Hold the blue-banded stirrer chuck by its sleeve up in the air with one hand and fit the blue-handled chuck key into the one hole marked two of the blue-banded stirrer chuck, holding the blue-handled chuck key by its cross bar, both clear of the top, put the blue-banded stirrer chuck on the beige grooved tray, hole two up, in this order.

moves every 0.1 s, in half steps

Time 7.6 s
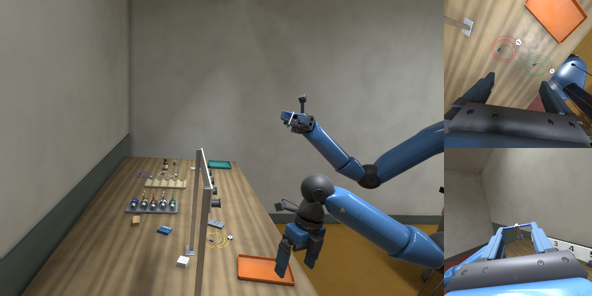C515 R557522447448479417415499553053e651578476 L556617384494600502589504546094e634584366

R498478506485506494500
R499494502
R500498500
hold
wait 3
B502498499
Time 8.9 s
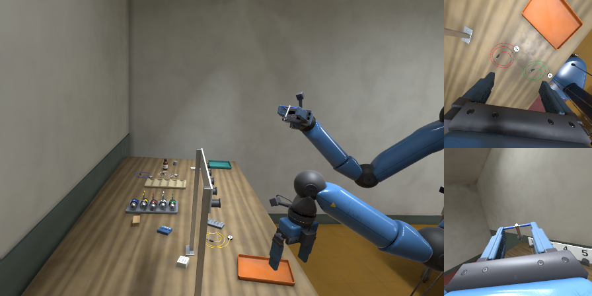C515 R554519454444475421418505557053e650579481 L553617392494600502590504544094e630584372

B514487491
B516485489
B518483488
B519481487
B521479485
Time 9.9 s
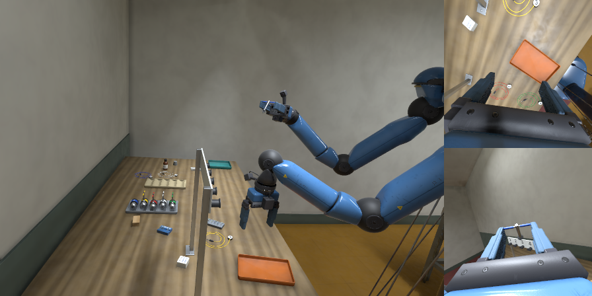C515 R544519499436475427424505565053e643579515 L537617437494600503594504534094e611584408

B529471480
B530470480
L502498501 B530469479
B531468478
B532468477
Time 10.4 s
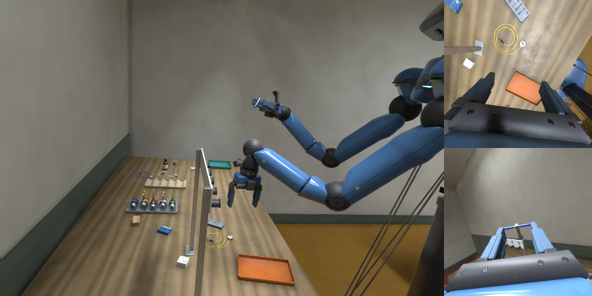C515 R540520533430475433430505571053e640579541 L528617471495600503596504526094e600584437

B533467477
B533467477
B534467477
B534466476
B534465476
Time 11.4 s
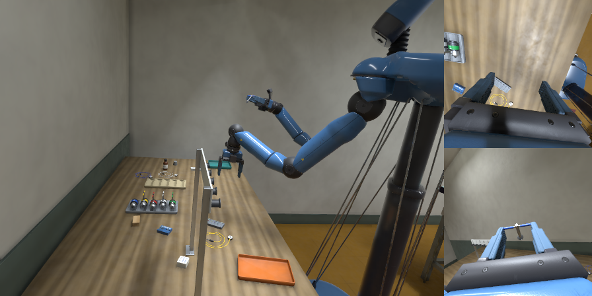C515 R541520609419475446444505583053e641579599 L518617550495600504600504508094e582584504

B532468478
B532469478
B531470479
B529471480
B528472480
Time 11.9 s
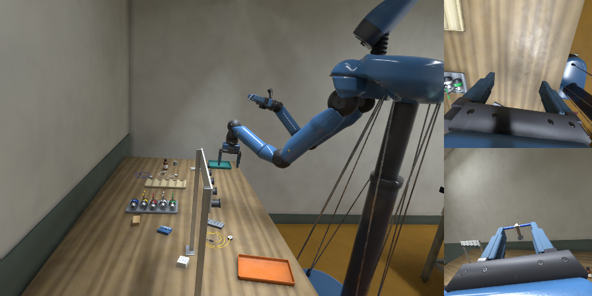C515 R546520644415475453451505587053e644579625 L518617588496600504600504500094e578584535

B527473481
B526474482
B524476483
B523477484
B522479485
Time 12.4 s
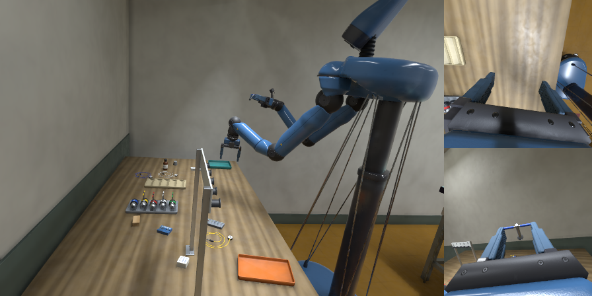C515 R553520672412475459457505590053e649579646 L521617618496600505600504493094e577584561

B520480486
B518482487
B516484489
B515486490
B513487491
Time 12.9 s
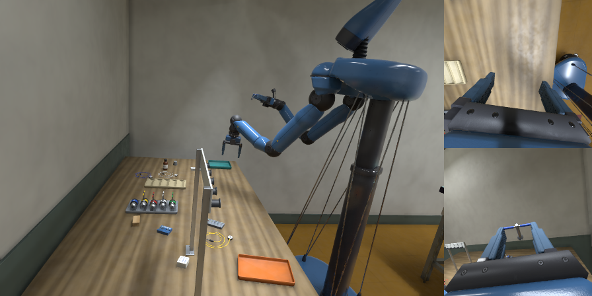C515 R558520691410475464461505592053e653579661 L524617638496600505599504488094e578584579

B511489493
B509492494
B507494495
B505495496
B503497498
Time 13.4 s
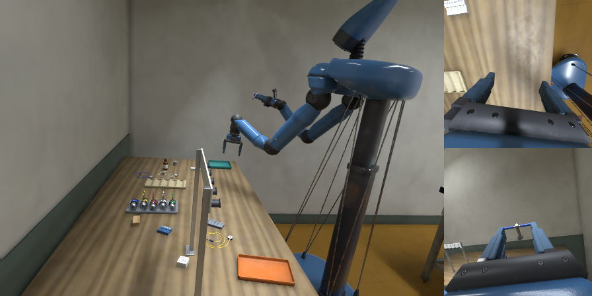C515 R561520700409475466463505593053e656579668 L525617648496600505599504486094e578584588

hold
B502500499
B504501498
B507502497
B511502495
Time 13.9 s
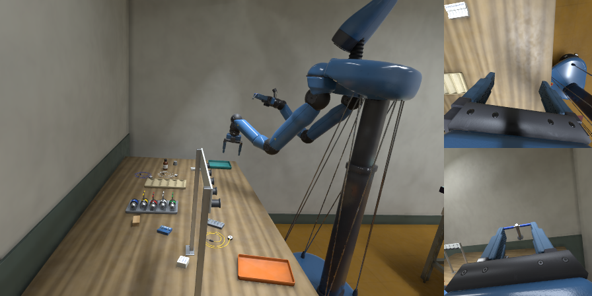C515 R561519701409475466464505593053e655579669 L525617650496600505599505485094e577584590

B514502494
B516503493
B518503492
B521504490
B523504489
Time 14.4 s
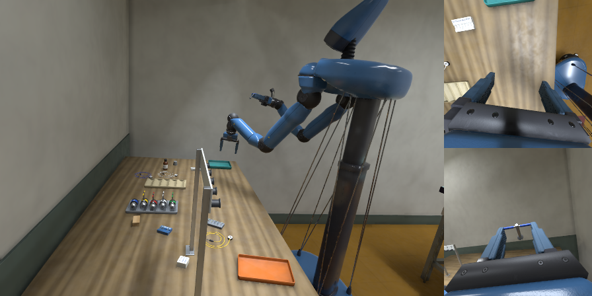C515 R557519710408475469467505594053e650579675 L519617660496600505598504483094e570584598

B525505488
B527505488
B529505487
B530505486
B531505486
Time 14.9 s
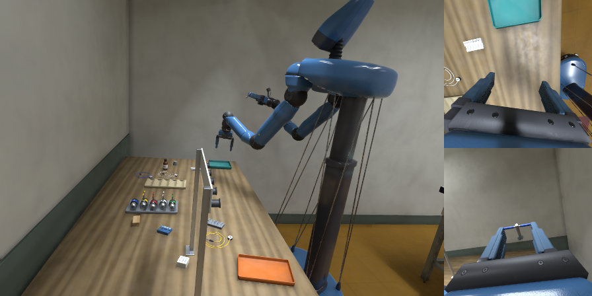C515 R552519725407475474472505596053e643579686 L512617677497600505597504478094e559584613

B532506486
B533506485
B534506484
B534506485
B533506485
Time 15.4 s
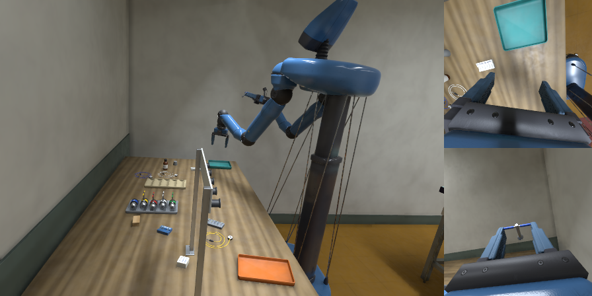C515 R546519743405475479477505597053e635579698 L503617697497600506596504472094e547584630

B533505485
B533505485
B531506485
B530506486
B529505487
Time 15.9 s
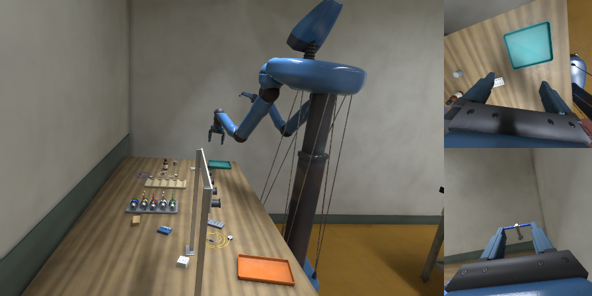C515 R542520761404475484483505598053e628579711 L497617718497600506594504467094e536584648

B528505487
B526505488
B524504489
B522503490
B519503491
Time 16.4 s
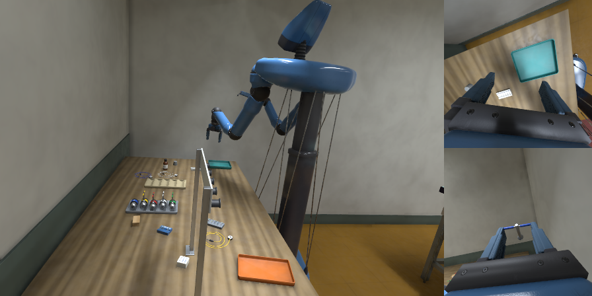C515 R539520775404475489487505599053e623579721 L492617734498600506593504462094e529584663

B517503493
B514503494
B511503495
B508502496
B506501497
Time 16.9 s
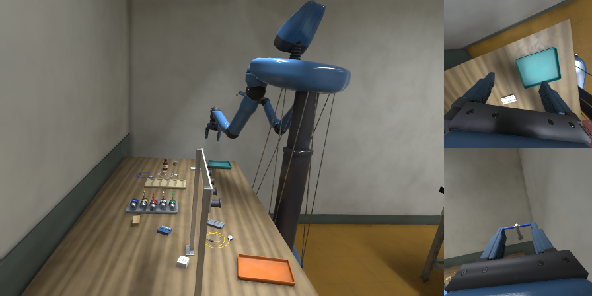C515 R538520783404475491489505599053e621579727 L490617742498600506592504460094e525584670

hold
hold
hold
hold
hold
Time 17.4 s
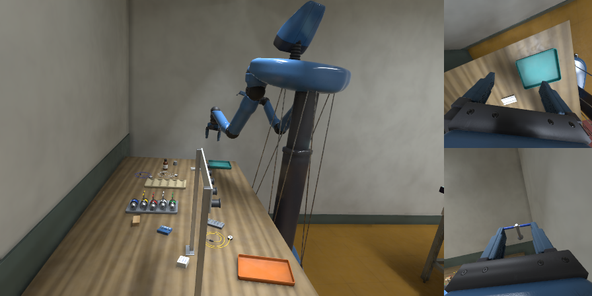C515 R539519783404475491490505599053e621579727 L490617743498600506592504460094e525584671

hold
hold
hold
hold
L486502488499506502460
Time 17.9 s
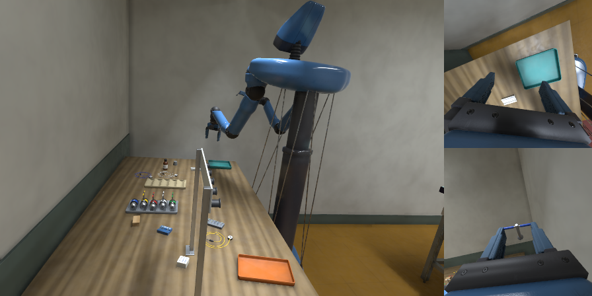C515 R538520783404475491490505599053e621579727 L490617743498600506592504460094e525584671

L467508476497512501460
L440516456496522500460
L419520439493532501500
L407520425490536503464
L405516420490538503500
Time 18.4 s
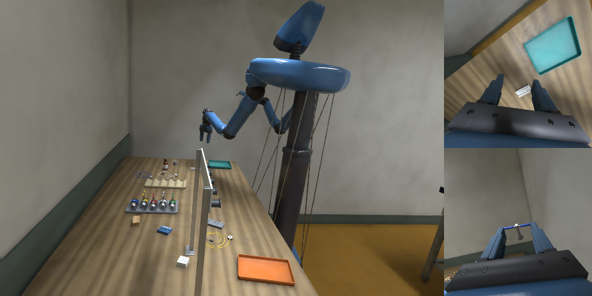C515 R538520783404475491490505599053e621579727 L472622729497600501579503439051e518585666

L409512415488540502500
L413510412489540500500
L414508409489540500500
L415506407487540499500
L418502404488540497500
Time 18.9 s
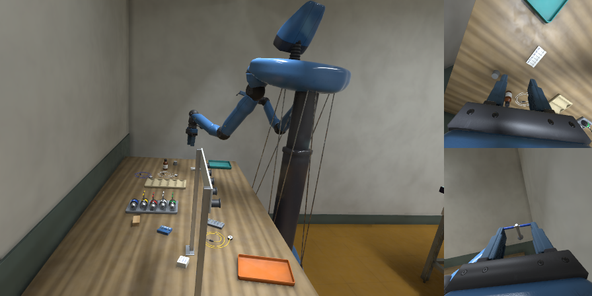C515 R538519783404475491490505599053e621579727 L448625705497600492551495414044e508584658

L422496401489540495500
L426494396489540495500
L430492396490540494500
L433488395488540493500
L436484392488540493500
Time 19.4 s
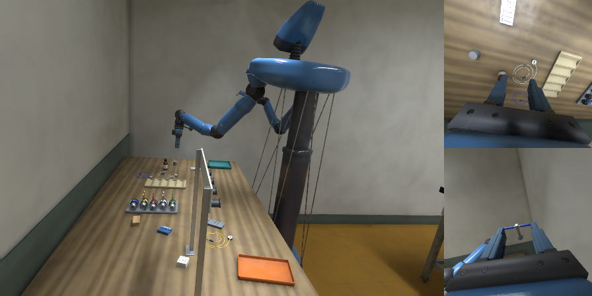C515 R538519783404475491490505599053e621579727 L427623676498599483514484402044e498581649

L441482390489540491500
L443478390489538489500
L447476387489538489500
L451472387489540489500
L456470387490540487500
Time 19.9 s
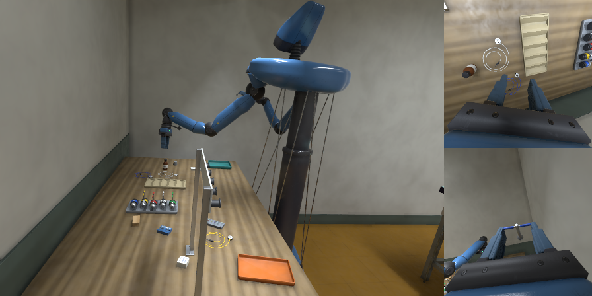C515 R538520783404475491490505599053e621579727 L412617645500597474475475406044e487576639

L460468386491538485500
L463464383491538485500
L468462383491538485500
L472458385492538484500
L474456384492538484500
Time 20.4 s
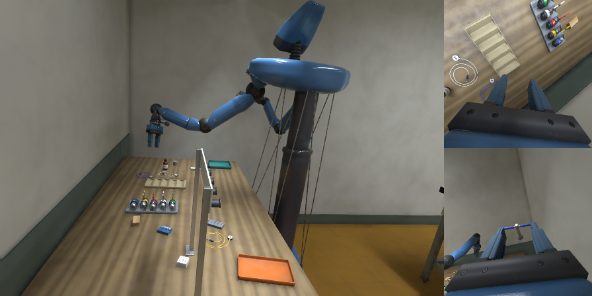C515 R538519783404475491490505599053e621579727 L402607613504594466440475424044e478568627

L479454383493538484500
L482452385494538482500
L486448386492538482500
L491446386492538482500
L494444387492538482500
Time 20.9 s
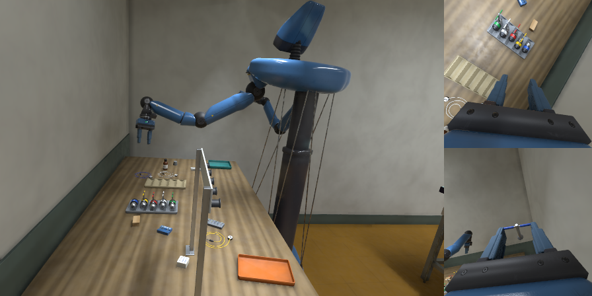C515 R538519783404475491490505599053e621579727 L397594581506591459414484452044e471558614

L496442388490538481500
L498442393493538480500
L503444402493534480500
L504456428495526487500
L501472455497518492500
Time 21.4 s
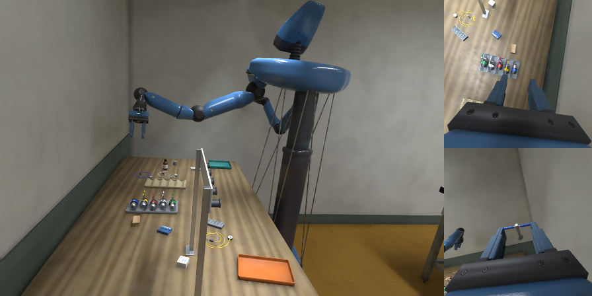C515 R538519783404475491490505599053e621579727 L397579554507587452401498483044e468548602

L500486478
L500496494498502499500
hold
hold
hold
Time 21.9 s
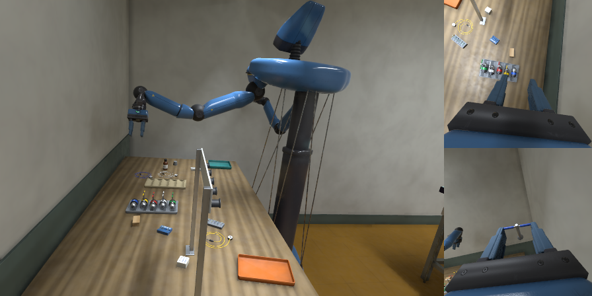C515 R538520783404475491490505599053e621579727 L397577551506587450401500487044e468547600

R501504498 L500504500
R500512500e500514500 L502512501e500512500
R500522500e499524502 L502522501e500524500
R500530500e499534502 L499530502e498532499
R500538500e500540500 L499538502e498536499
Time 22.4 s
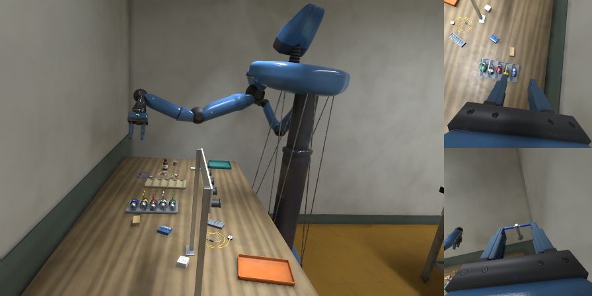C515 R538524783404475491490505599053e621584727 L397582551506587450401500487044e468552600

R500546500e501542498 L500546500e500542500
R500550500e502544496 L501550498e502542501
R503544499e501542498 L501544498e500540500
R503538499e500540500 L500538500e500538500
R500538500e499538502 L502538501e500538500
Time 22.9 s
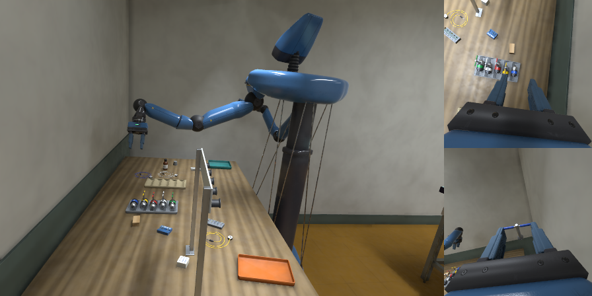C515 R538537783404475491490505599053e621596726 L397595551506587450401500487044e468564601

R500536500e499538502 L502536501e500538500
R500538500e500540500 L500538500e500538500
R500538500e499540502 L500538500e498538499
R500538500e500540500 L500540500e500540500
R500538500e500540500 L500538500e500538500
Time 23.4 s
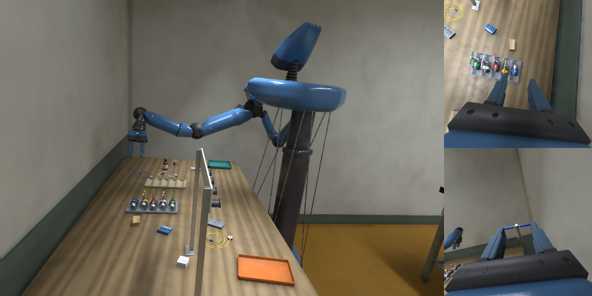C515 R538548783404475491490505599053e621606727 L397606551506587450401500487044e468575601

R500540500e500540500 L501540498e500538500
R503538499e500540500 L501538498e500538500
R503536499e500538500 L502536501e500538500
R500536500e500536500 L502534501e500536500
R500534500e499536502 L500534500e498534499
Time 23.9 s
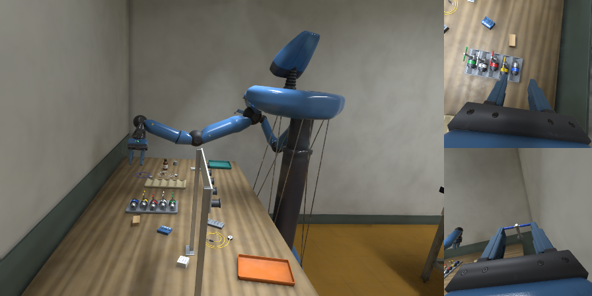C515 R538559783404475491490505599053e621617726 L397616551506587450401500487044e469585601

R500536500e500538500 L500538500e498536499
R500536500e500538500 L500536500e500538500
R500536500e500538500 L500536500e500538500
R500538500e500540500 L500538500e500538500
R501540498e500540500 L500540500e500538500
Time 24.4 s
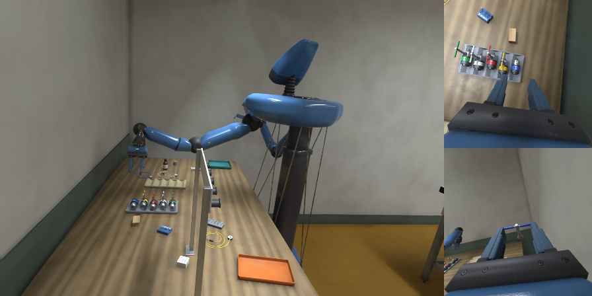C515 R538569783404475491490505599053e621628727 L397627551506587450401500487044e468596601

R501538498e500540500 L501538498e500538500
R500536500e499538502 L501536498e500538500
R502538501e499538502 L502538501e500538500
R502536501e500538500 L502536501e500536500
R500528500e498534504 L500528500e498534499
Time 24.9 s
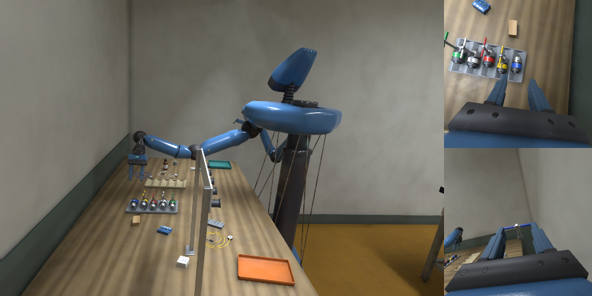C515 R538580783404475491490505599053e621638727 L397638551506587450401500487044e468607601

R500518500e498528506 L500518500e496526498
R501508498e498514504 L500508500
hold
hold
hold
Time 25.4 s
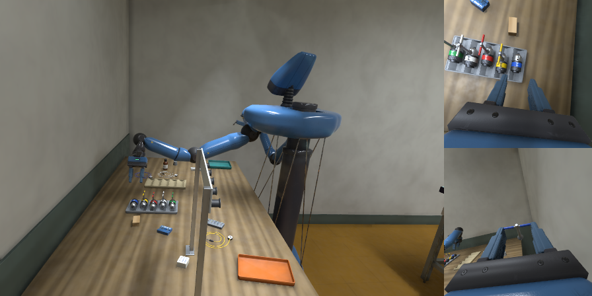C515 R538582783404475491490505599053e621642727 L397640551506587450401500487044e468610600

hold
L502508496500500500496
L504518491
L506528481
L506538474
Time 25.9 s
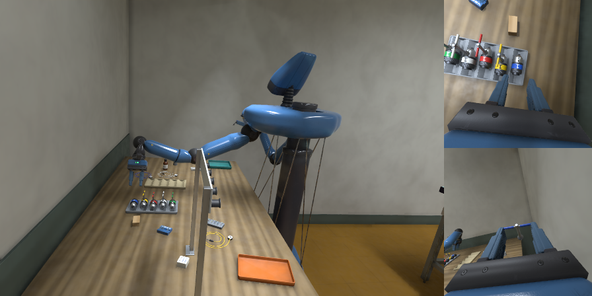C515 R538582783404475491490505599053e621642727 L398645548506587450401500487040e469611600

L508546471
L508548471501500498500
L506548470
L506548470
L504542476
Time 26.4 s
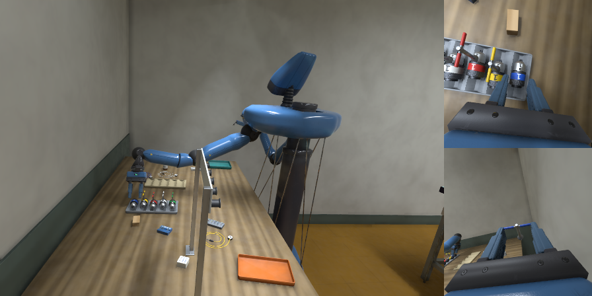C515 R538582783404475491490505599053e621642727 L400658540507587451401501487040e471613596

L503530482
L503518488
L500510494
hold
hold
L500500500500500500484
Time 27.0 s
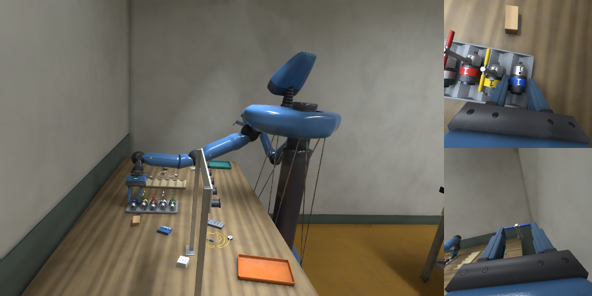C515 R538582783404475491490505599053e621642727 L400662538507587451401501487040e471612594

hold
hold
hold
hold
hold
R498498499 L500484500
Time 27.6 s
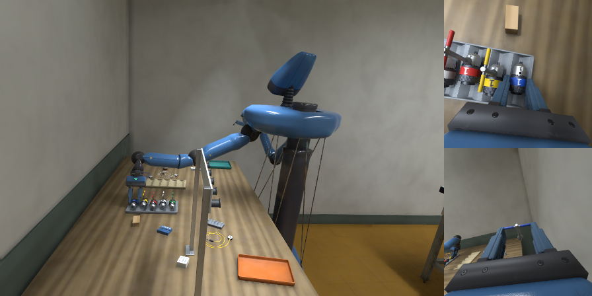C515 R538582783404475491490505599053e621642727 L400662538507587451401501487034e471612594

R494498498 L500466500
R490496494502498501500 L500438500
R487496490 L499418502
R483496489 L494416519505504504500
R482496491501498503500 L486432540513512505500
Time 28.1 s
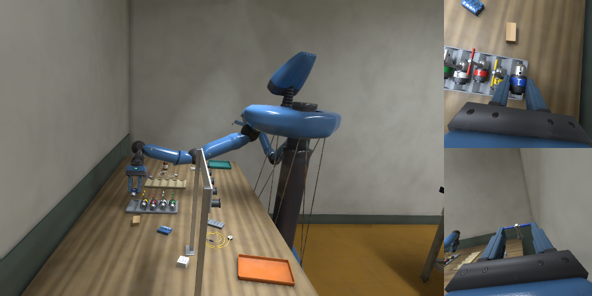C515 R535582781404475490489504599053e619642727 L399646539505588452401499488034e470610594

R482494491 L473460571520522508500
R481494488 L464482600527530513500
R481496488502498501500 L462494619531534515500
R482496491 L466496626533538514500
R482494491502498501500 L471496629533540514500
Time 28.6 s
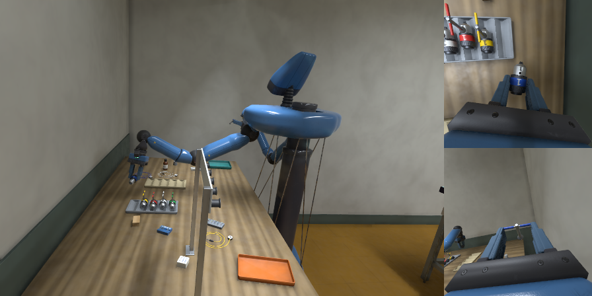C515 R529580778404474488487502599053e616641726 L390640567484596478402488515034e470615600

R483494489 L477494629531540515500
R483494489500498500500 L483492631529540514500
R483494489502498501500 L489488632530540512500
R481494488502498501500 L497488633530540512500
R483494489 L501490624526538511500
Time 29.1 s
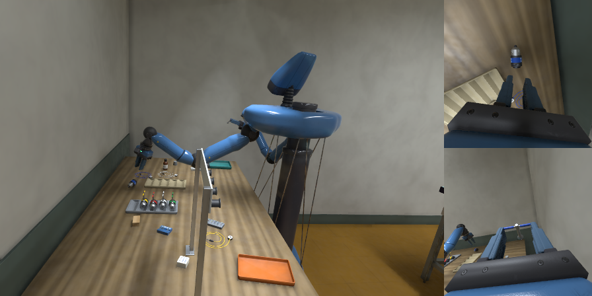C515 R524579775405473486485501599053e613640726 L386637603470594513417467544024e472621608

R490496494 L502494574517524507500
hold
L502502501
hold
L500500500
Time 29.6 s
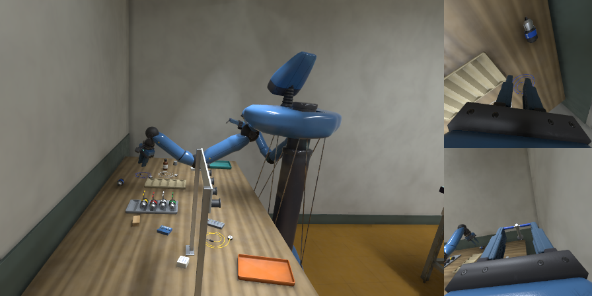C515 R523578774405473486485501599053e612640726 L387637612469592523423462550024e473623610

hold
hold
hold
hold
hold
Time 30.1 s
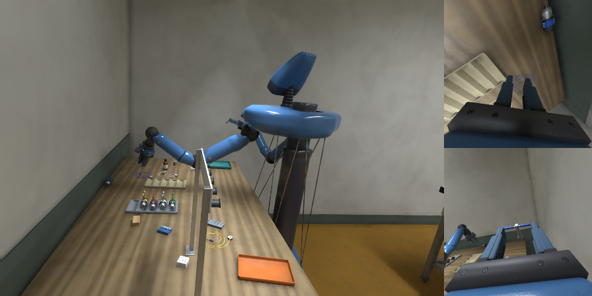C515 R523578774405473486485501599053e612640726 L387637612469592523423462550024e473623610

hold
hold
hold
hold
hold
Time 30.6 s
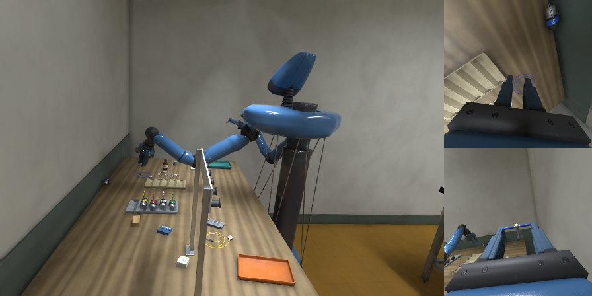C515 R523578774405473486485501599053e612640726 L387637612469592523423462550024e473623610

hold
L493500497497502503540
L483502493491506507540
L472502489485508511540
L460504486481510516540
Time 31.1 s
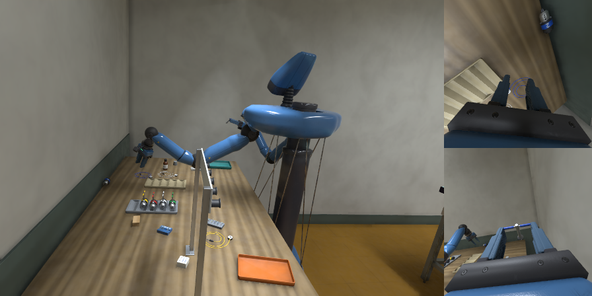C515 R523578774405473486485501599053e612640726 L383637611465592518426461556042e472622611

L455504484477514519540
L456506482475514520527
L455504484474514522500
L457504484475514520500
L459504485475514520500
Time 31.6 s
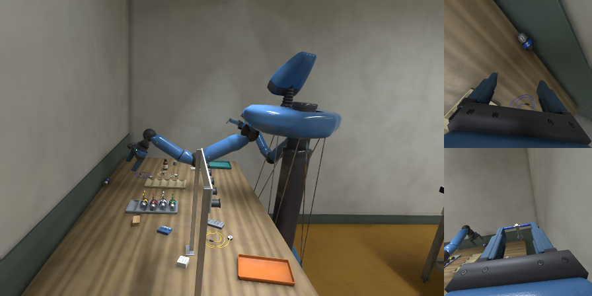C515 R523578774405473486485501599053e612640726 L370639606451587503442465573084e471621613

L459502485475514520500
L459502485475514520500
L459500485475514520500
L460500486473514519500
L462500487473514519500
